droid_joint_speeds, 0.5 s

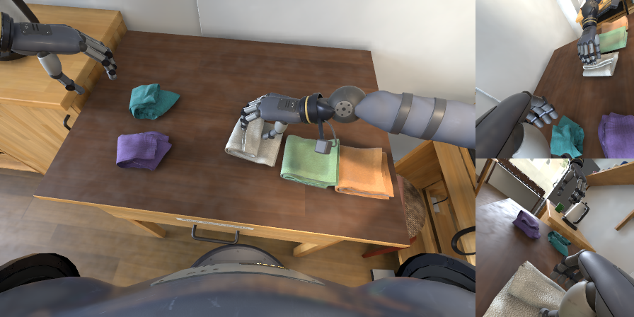R joints 68 52 -94 112 99 -19 -33, 461 -48 849, 11 37 -92, 27 88 39, 46, tips 15 16 125, 21 77 125, 4 78 125, -12 78 122, -27 80 110. L joints 70 78 -64 107 114 -60 -38, 488 301 993, 7 -12 -99, -50 86 -14, 56, tips 15 -11 124, 21 -82 125, 4 -82 125, -12 -82 122, -28 -85 109. Torso joints 655. Base. Head 0 62. Camera 115 0 1347, 47 0 -88, 0 -100 0

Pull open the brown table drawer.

[0.26, -0.10, -0.15, 0.03, -0.42, -0.30, 0.60, 0.52, 0.000, 0.000, 0.000, 0.000, 0.000, 0.000, 0.000, 0.000, 0.000, 0.000, 0.000, 0.000, 0.000, 0.000, 0.000, 0.00, 0.00, 0.00, 0.00, 0.00, 0.00, 0.00, 0.41, 0.000, 0.000, 0.000, 0.000, 0.000, 0.000, 0.000, 0.000, 0.000, 0.000, 0.000, 0.000, 0.000, 0.000, 0.000, 0.000, 0.000, 0.000, 0.000, 0.00, 0.00]
